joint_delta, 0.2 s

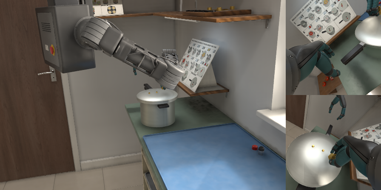R joints 51 27 -67 93 61 -58 -7, 525 10 223, -1 0 -100, 45 89 -1, 20, tips 15 31 124, 23 67 125, 6 65 125, -10 43 56. L joints 46 66 -59 99 72 -46 0, 565 324 245, 1 0 -100, -87 49 -1, 60, tips 15 -9 124, 21 -84 125, 4 -84 125, -12 -85 122. Torso joints 564. Base. Camera -391 -1279 687, 49 82 -31, 85 -53 -6

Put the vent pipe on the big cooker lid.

R509447485459512499460485t500513496i500496499m500490496r500499501 L500500500500500500500499t500500500i500499500m500500500r500500499 B500500500
